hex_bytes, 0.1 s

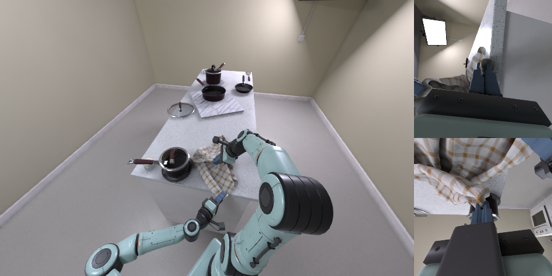R 44 559 414, -49 85 18, -11 15 -98, 3. L 84 706 311, 66 16 74, -10 99 -12, 6. Camera 1623, 0 69 72, 100 0 0

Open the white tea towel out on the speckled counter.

89D89F8607A07E5809F0D800800800800800800FFF
